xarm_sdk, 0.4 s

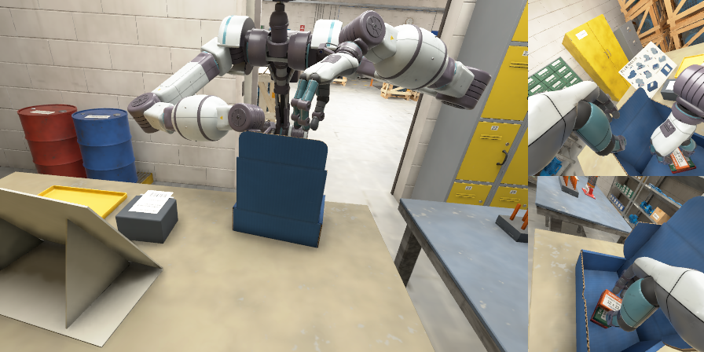R 620 146 73, 0 1 -100, 55 84 1, 40, tips 22 29 153, 29 90 154, 5 90 155. L 659 220 328, 18 -9 -98, -89 41 -20, 41, tips 22 -28 153, 30 -89 155, 6 -90 154. Base. Camera 1319 291 498, -87 -23 -44, -28 96 6
right.set_servo_cartesian([619.8, 145.9, 73.2, 179.5, -0.1, 146.8])
right.set_gripper_position(288)
right.move_thumb(22.2, 29.1, 153.2)
right.move_index(29.0, 89.5, 154.5)
right.move_middle(5.4, 90.2, 154.5)
left.set_servo_cartesian([658.8, 219.8, 327.8, -168.2, -0.1, -114.5])
left.set_gripper_position(295)
left.move_thumb(21.7, -27.6, 153.3)
left.move_index(29.7, -88.6, 154.6)
left.move_middle(5.9, -90.1, 154.2)
base.move(0.0, 0.0, 0.0)

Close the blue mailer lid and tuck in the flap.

right.set_servo_cartesian([607.3, 103.9, 125.4, 174.8, -2.5, 156.7])
right.set_gripper_position(350)
right.move_thumb(21.2, 22.6, 152.7)
right.move_index(30.0, 94.0, 154.5)
right.move_middle(5.4, 94.0, 154.5)
left.set_servo_cartesian([696.8, 152.2, 370.1, -167.9, 0.1, -98.6])
left.set_gripper_position(240)
left.move_thumb(21.8, -32.8, 153.3)
left.move_index(29.7, -83.7, 154.6)
left.move_middle(5.9, -87.7, 154.2)
base.move(-0.1, 0.1, 0.0)
